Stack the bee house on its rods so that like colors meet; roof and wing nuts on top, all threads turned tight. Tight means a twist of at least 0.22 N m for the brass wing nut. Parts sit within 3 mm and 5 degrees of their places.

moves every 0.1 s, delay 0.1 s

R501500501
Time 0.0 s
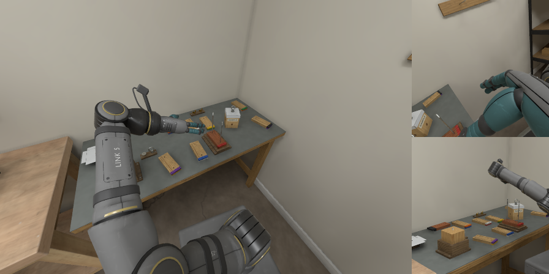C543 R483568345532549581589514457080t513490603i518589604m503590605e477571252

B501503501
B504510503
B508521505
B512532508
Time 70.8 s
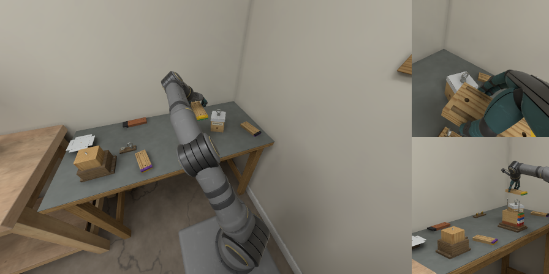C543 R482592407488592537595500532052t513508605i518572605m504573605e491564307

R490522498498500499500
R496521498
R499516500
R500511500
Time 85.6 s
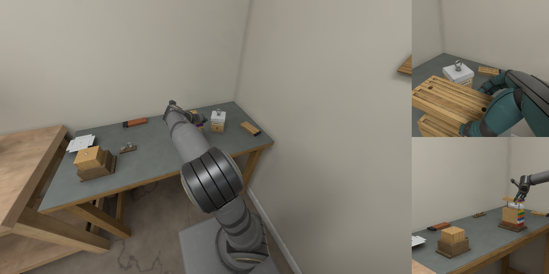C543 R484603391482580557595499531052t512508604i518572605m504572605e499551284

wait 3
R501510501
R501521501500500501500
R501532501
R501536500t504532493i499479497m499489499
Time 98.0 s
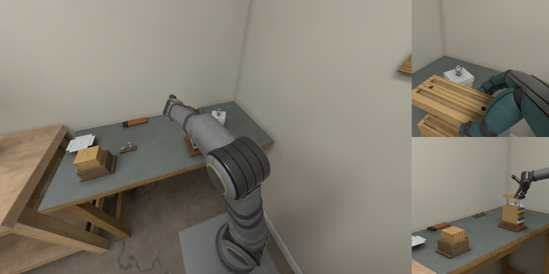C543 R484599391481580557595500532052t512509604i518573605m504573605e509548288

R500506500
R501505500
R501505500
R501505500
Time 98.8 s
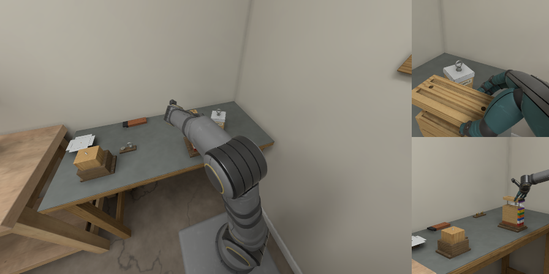C543 R484603391480580557595500532052t512509604i518573605m504573605e509549288

hold
hold
R500508500
R500516500
R500522500
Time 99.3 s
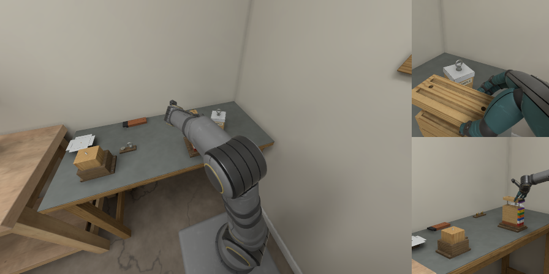C543 R484604391480580557595500532052t512509604i518573605m504573605e508549289

R501524500
R501521500
R501516500t503526495i499482498m500491499
R501510500t501509500i500494500m500497500
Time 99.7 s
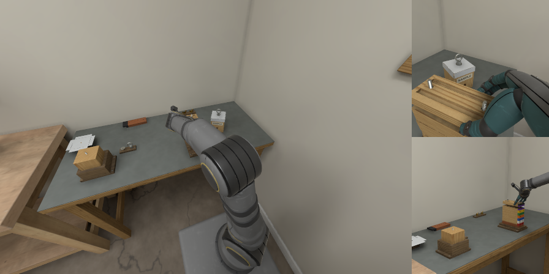C543 R484611391481580557595500532052t512509604i518573605m504573605e506549290

R500505501t500499500i500501500m500501500
Rt500499500
Rt500499500i500502500m500502500
Rt500499500i500502500m500503500
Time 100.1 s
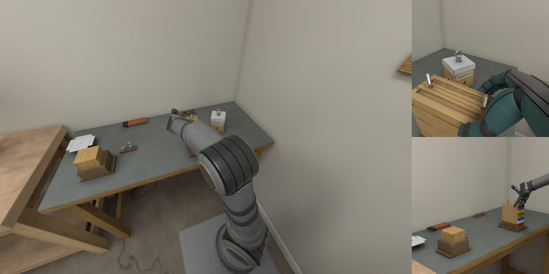C543 R484613391480580557595500532057t513506604i518575605m504575605e506550290

Rt500495499i500506500m500506500
Rt500489499i500510500m500511500
Rt500491500i500508500m499507500
Rt500495500i500502500m499503500
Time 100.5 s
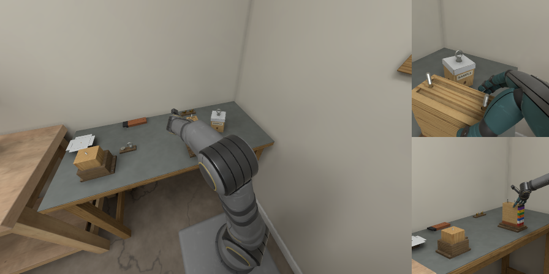C543 R484613391480580557595500532075t512496604i518584605m504584605e506550290

Ri500497500m499498500
Rt500501500m500497500
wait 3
R502488498500499500500
R502478497499498498500
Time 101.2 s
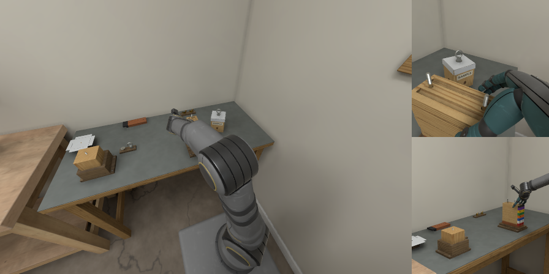C543 R484613391480580557595500532072t512497604i518581605m504582605e506550290

R501472501497493494500
R498475507495488489500
R497481513494484486500
R495486516493482485500
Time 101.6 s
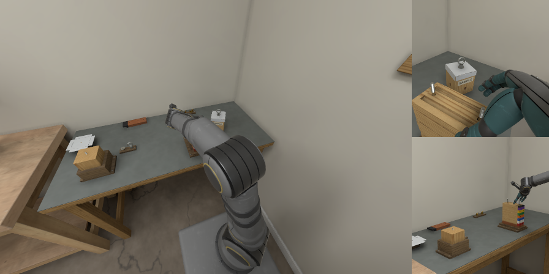C543 R484605392482584552591494542072t512497604i518581605m504582605e508549289

R495490518493481484500
R495491518493481484500
R494493519493481484500
R494493518493481484500
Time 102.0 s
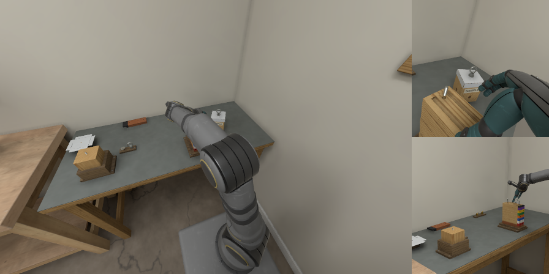C543 R482602397488590542578483560072t512497604i518581605m504582605e506550292

R494495519493481484500
R494496519493481484500
R494497519493481484500
R494497519493481484500
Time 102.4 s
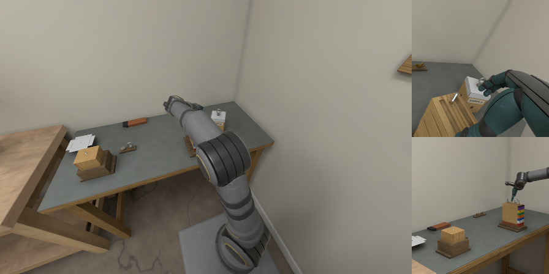C543 R481601402496595532561476576072t512497604i518581605m504582605e504552296

R494498518494482485500
R495499516494484487500
R497500511496488491500
hold
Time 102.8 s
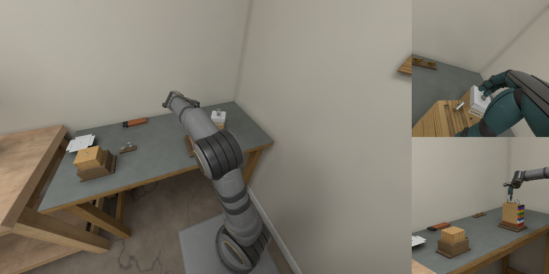C543 R479601407506596526542474587072t512497604i518581605m504582605e502555300

hold
hold
hold
hold
B503504500
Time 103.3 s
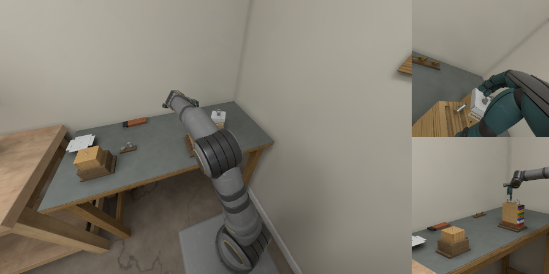C543 R479601407506596526540474588072t512497604i518581605m504582605e502555301

B509511500
B516520500
B522528500
B528536500
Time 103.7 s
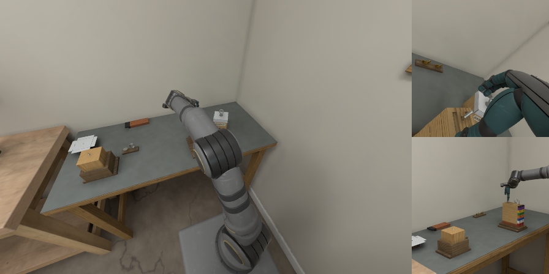C543 R479601407506596526540474588072t512497604i518581605m504582605e502555301

B533543500
B537548500
R499500501 B541552500
B543555500
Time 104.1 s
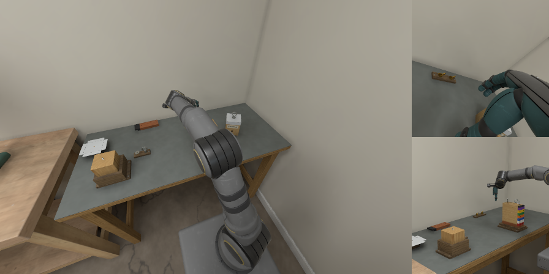C543 R479601407506596526540474588072t512497604i518581605m504582605e502555301

B545558499
B546559499
B546558500
B544556500
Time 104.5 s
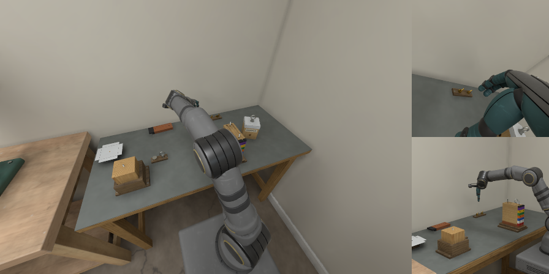C543 R479601407506596526540474588072t512497604i518581605m504582605e503555301

B541553500
B538549500
B534544500
B529537500
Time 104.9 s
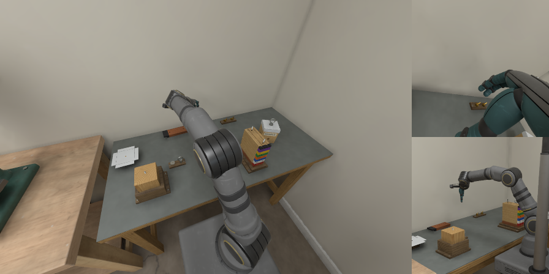C543 R479601407506596526540474588072t512497604i518581605m504582605e503555301

B523530500
B516521500
B510513500
hold
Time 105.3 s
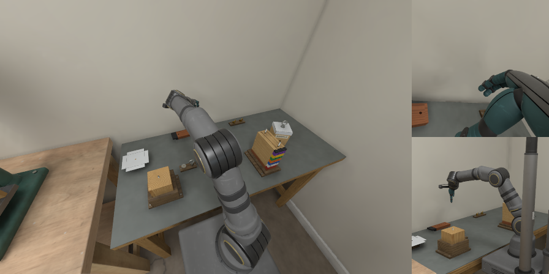C543 R479601407506596526540474588072t512497604i518581605m504582605e503555301

hold
hold
hold
hold
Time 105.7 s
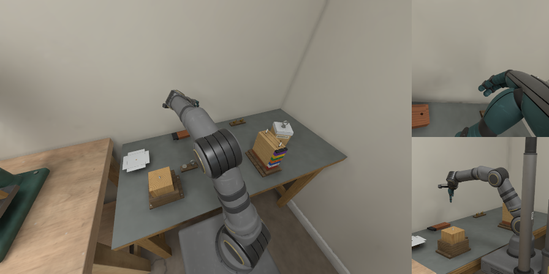C543 R479601407506596526540474588072t512497604i518581605m504582605e502555301

hold
R493505504499496497500
R486510509497492493500
R483520513495488489500
R487528515494485487500
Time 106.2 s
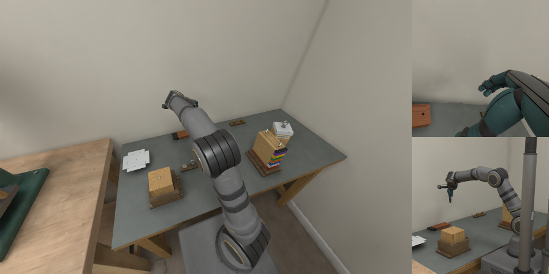C543 R476602409509597524535474590072t512497604i518581605m504582605e500557304

R491534516494483486500
R493537516494482485500
R494537516494482485500
R494538516493482485500
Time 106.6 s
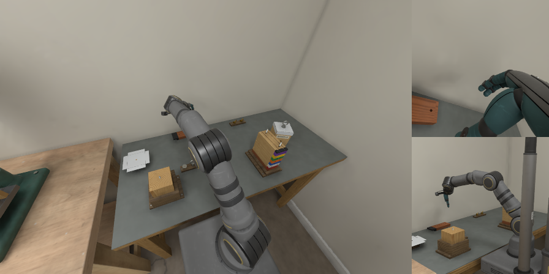C543 R473614414521596520511477597072t512497604i518581605m504582605e498562309

R494538516493482485500
R495537516493482485500
R494537515494482485500
R495537515494482485500
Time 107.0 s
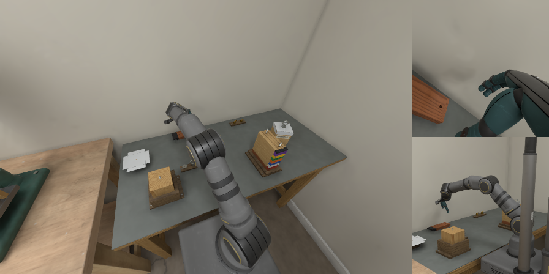C543 R472624418532593518492484598072t512497604i518581605m504582605e496568316

R494538515494482485500
R495537515494482485500
R495534514494483486500
R496529511495486489500
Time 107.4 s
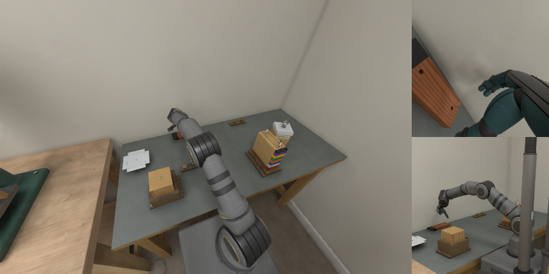C543 R471636423543588519471493595072t512497604i518581605m504582605e495577322

R497519507496491493500
R499510504498495496500
hold
hold
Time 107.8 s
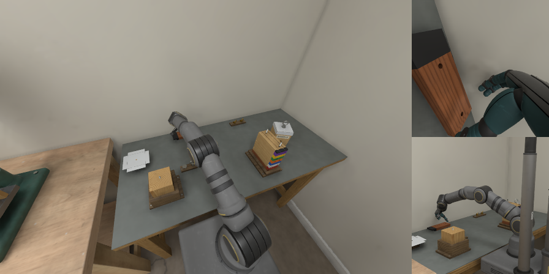C543 R470642425549585520461500592072t512497604i518581605m504582605e494581325

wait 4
R500499499
hold
hold
hold
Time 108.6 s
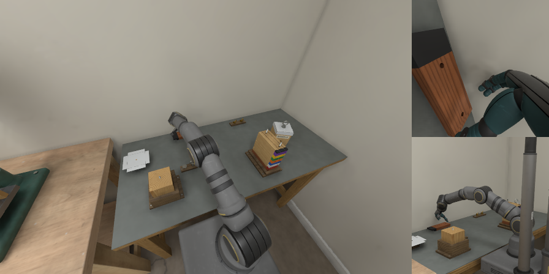C543 R470642425549585521461500592072t512497604i518581605m504582605e494581325

hold
R505507502500501500500
R508514503
R509522504
R507524503500501501500
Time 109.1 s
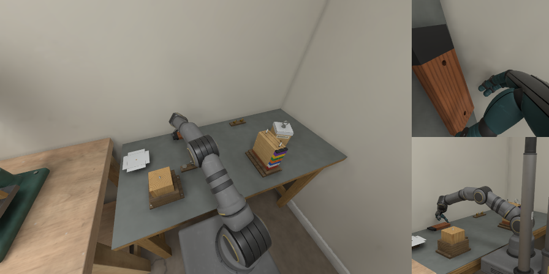C543 R471645426549585520462500592072t512497604i518581605m504582605e494582325

R504522502
R503517501
hold
R501505500
